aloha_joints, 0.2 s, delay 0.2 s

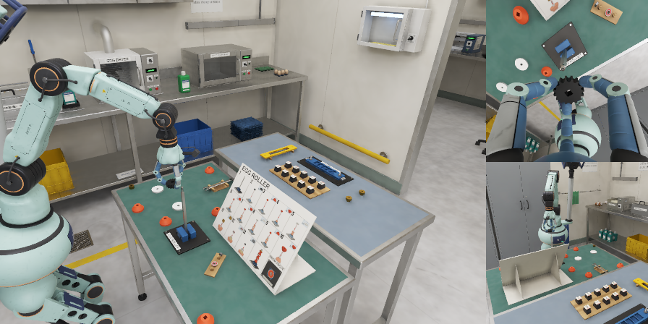R joints 30 17 94 5 61 120, 422 -247 273, 1 -1 -100, -89 -46 0, 43, tips 0 -26 146, 26 16 146, -29 16 146. Torso joints 262. Base. Camera 78 -1210 902, 49 73 -48, 83 -55 1
[0.532, 0.290, 1.637, 0.080, 1.072, 2.103, 0.30, 0.000, -0.026, 0.146, 0.026, 0.016, 0.146, -0.029, 0.016, 0.146, 0.262, 0.000, 0.000, 0.000]

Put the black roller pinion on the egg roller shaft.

[0.520, 0.361, 1.543, 0.084, 1.097, 2.142, 0.20, 0.000, -0.017, 0.143, 0.015, 0.010, 0.142, -0.017, 0.010, 0.143, 0.262, 0.000, 0.000, 0.000]
